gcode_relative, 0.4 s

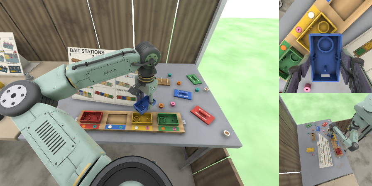R 571 -101 105, 1 -1 -100, 84 54 0, 57. Base. Camera 236 -14 523, 69 -12 -72, -17 -98 0

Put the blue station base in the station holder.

G91 G1 X-10.7 Y105.1 Z-10.9 A-0.2 B-0.1 C-30.1 S52.5
